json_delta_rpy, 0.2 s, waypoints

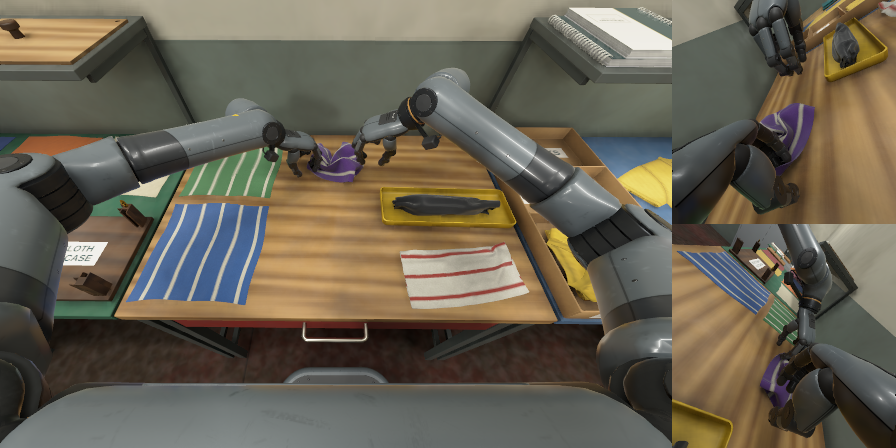R 625 -93 875, 14 1 -99, 25 97 5, 30, tips 17 23 124, 26 70 125, 6 70 125, -13 40 67. L 667 84 803, 4 -4 -100, -54 84 -5, 30, tips 17 -23 123, 26 -69 125, 6 -70 125, -13 -40 67. Base. Head 0 55. Camera 122 0 1307, 57 0 -82, 0 -100 0

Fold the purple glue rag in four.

{"right": {"position": {"x": 0.2, "y": -0.2, "z": 0.1}, "index": {"index_x": -0.5, "index_y": 0.1, "index_z": 0.0}, "middle": {"middle_x": 0.0, "middle_y": 0.1, "middle_z": 0.0}, "ring": {"ring_x": -0.3, "ring_y": -0.4, "ring_z": -0.3}}, "left": {"position": {"x": 1.2, "y": -2.0, "z": -0.2}, "grip": 0.22, "thumb": {"thumb_x": 0.0, "thumb_y": -4.0, "thumb_z": 0.0}, "index": {"index_x": 0.0, "index_y": 4.0, "index_z": 0.0}, "middle": {"middle_x": 0.0, "middle_y": 5.0, "middle_z": 0.0}, "ring": {"ring_x": -0.2, "ring_y": -0.2, "ring_z": -0.2}}}
